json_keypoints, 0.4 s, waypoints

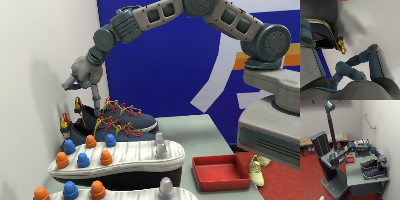R 684 391 191, 65 25 -72, 70 17 69, 83, tips 0 -126 136, 7 0 128, 0 -24 98, -7 0 128. Base. Camera -122 708 433, 72 -60 -34, -66 -75 -7
{"arm": {"points": [605.7, 361.2, 276.5, 647.9, 382.1, 154.7, 720.1, 399.3, 226.4], "thumb": [0.0, -125.9, 135.8], "index": [6.7, 0.0, 128.5], "middle": [0.0, -23.7, 98.0], "ring": [-6.9, 0.0, 128.4]}, "base": [0.0, 0.0, 0.000]}

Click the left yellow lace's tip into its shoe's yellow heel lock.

{"arm": {"points": [615.5, 369.5, 245.9, 657.8, 390.5, 124.2, 730.0, 407.7, 195.9], "thumb": [0.0, -125.7, 135.6], "index": [0.1, 0.0, 122.9], "middle": [0.0, -23.8, 97.8], "ring": [-0.3, 0.0, 122.6]}, "base": [0.1, 0.0, -0.001]}
